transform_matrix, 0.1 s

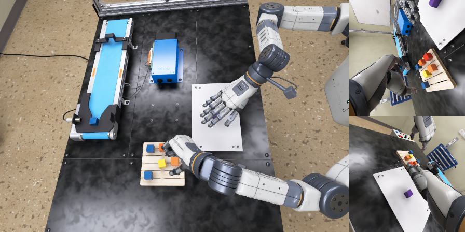R 465 72 77, 8 4 -100, 85 52 10, 30, tips 56 104 75, 27 144 97, 4 153 102, -17 145 98, -40 123 85. L 661 242 132, 67 14 -73, -22 98 -1, 47, tips 15 -4 124, 15 -89 126, 6 -43 74, -10 -40 66, -21 -40 59. Camera 562 393 753, 13 -42 -90, -99 -4 -13
right matrix: -0.517 0.852 0.085 0.465 0.856 0.515 0.044 0.072 -0.006 0.095 -0.995 0.077; gripper: 0.030; thumb: 0.056 0.104 0.075; index: 0.027 0.144 0.097; middle: 0.004 0.153 0.102; ring: -0.017 0.145 0.098; little: -0.040 0.123 0.085
left matrix: -0.714 -0.217 0.665 0.661 -0.163 0.976 0.143 0.242 -0.681 -0.006 -0.733 0.132; gripper: 0.047; thumb: 0.015 -0.004 0.124; index: 0.015 -0.089 0.126; middle: 0.006 -0.043 0.074; ring: -0.010 -0.040 0.066; little: -0.021 -0.040 0.059

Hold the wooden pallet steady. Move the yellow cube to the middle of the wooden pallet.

done
